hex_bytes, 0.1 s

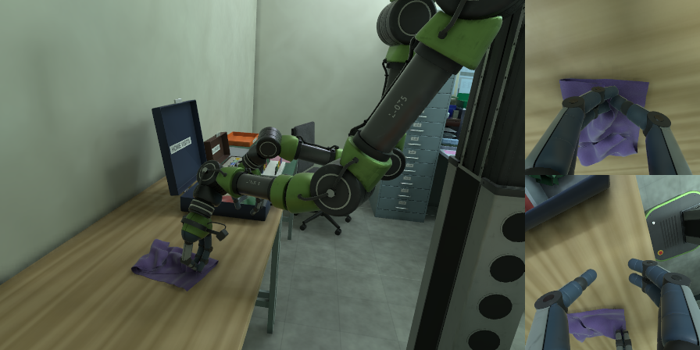R -33 433 981, 0 100 0, 89 0 -46, 44, tips 0 -31 146, 12 30 147, -12 30 147. L -151 499 742, -4 100 3, -48 1 -88, 0, tips 0 5 142, 12 -1 145, -12 -7 144. Base. Camera 1356, 1 31 95, 100 -5 0

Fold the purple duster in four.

800800800800800800A5F80080080080080080080080080080F7FE808800800800FFF800800800800800800800800800800800800
